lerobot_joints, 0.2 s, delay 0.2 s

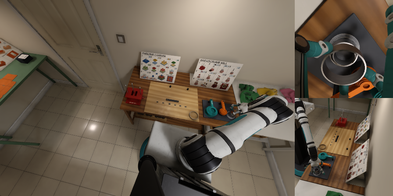R joints 45 74 54 0 52 -137, 554 -487 90, 0 1 -100, -3 100 1, 68, tips 0 -42 143, 98 -32 141, 25 34 143, -25 34 142, -99 -33 140. Torso joints 886. Base. Camera 4 203 964, 45 15 -88, 31 -95 0
{"j1.pos": 44.7, "j2.pos": 74.4, "j3.pos": 53.5, "j4.pos": 0.2, "j5.pos": 52.3, "j6.pos": -136.6, "grip.pos": 43, "thumb_x.pos": 0.0, "thumb_y.pos": -42.4, "thumb_z.pos": 143.0, "index_x.pos": 97.6, "index_y.pos": -32.0, "index_z.pos": 141.0, "middle_x.pos": 25.1, "middle_y.pos": 33.8, "middle_z.pos": 142.7, "ring_x.pos": -24.7, "ring_y.pos": 34.0, "ring_z.pos": 142.4, "little_x.pos": -99.0, "little_y.pos": -32.6, "little_z.pos": 140.4, "t1.pos": 886.1, "forward.pos": 0.0, "left.pos": 0.0, "turn_left.pos": 0.0}

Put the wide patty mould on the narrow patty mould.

{"j1.pos": 44.7, "j2.pos": 75.9, "j3.pos": 52.4, "j4.pos": 0.0, "j5.pos": 51.6, "j6.pos": -136.0, "grip.pos": 34, "thumb_x.pos": 0.0, "thumb_y.pos": -36.2, "thumb_z.pos": 140.9, "index_x.pos": 97.5, "index_y.pos": -32.1, "index_z.pos": 141.1, "middle_x.pos": 22.0, "middle_y.pos": 29.6, "middle_z.pos": 141.5, "ring_x.pos": -21.2, "ring_y.pos": 29.1, "ring_z.pos": 140.8, "little_x.pos": -103.4, "little_y.pos": -34.1, "little_z.pos": 136.6, "t1.pos": 886.1, "forward.pos": 0.0, "left.pos": -0.1, "turn_left.pos": 0.0}
